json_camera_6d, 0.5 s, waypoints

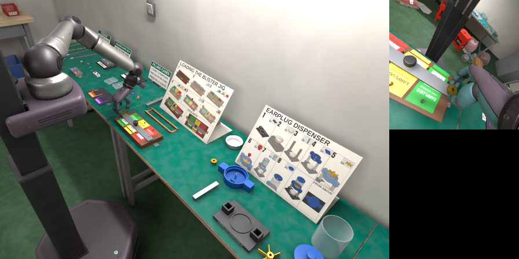R -388 -98 1434, -4 78 62, -75 39 -54, 21, tips 14 28 124, 24 64 125, 6 64 125, -10 40 65, -21 39 59. Base. Camera 1683, 5 -78 -62
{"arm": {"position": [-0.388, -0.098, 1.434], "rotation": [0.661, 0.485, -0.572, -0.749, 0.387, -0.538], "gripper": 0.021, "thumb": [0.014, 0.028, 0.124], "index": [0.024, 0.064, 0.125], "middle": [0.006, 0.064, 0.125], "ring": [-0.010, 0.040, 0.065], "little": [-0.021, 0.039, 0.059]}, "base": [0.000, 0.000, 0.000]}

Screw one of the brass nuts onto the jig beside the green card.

{"arm": {"position": [-0.389, -0.099, 1.433], "rotation": [-0.502, 0.520, -0.691, -0.864, -0.342, 0.371], "gripper": 0.006, "thumb": [0.018, 0.050, 0.117], "index": [0.023, 0.054, 0.122], "middle": [0.006, 0.053, 0.121], "ring": [-0.009, 0.040, 0.059], "little": [-0.020, 0.039, 0.054]}, "base": [0.000, 0.000, 0.000]}
